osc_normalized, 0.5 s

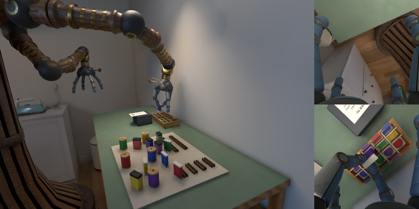R 729 -374 141, -13 20 -97, 91 -37 -20, 10, tips 0 -14 179, 124 0 173, 0 16 179, -124 0 173. L 448 140 252, 0 0 -100, 0 -100 0, 195, tips 0 110 179, 110 0 179, 0 -110 179, -110 0 179. Base. Camera -55 -1157 409, 67 70 -24, 71 -70 -5

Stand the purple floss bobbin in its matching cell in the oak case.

[0.007, 0.002, -0.174, 0.010, 0.006, 0.009, 1.00, 0.000, 0.000, 0.000, 0.000, 0.000, 0.000, 0.000, 0.000, 0.000, 0.000, 0.000, 0.000, -0.002, -0.002, 0.001, 0.000, 0.000, 0.000, -1.00, 0.000, 0.000, 0.000, 0.000, 0.000, 0.000, 0.000, 0.000, 0.000, 0.000, 0.000, 0.000, 0.000, 0.000, 0.000]
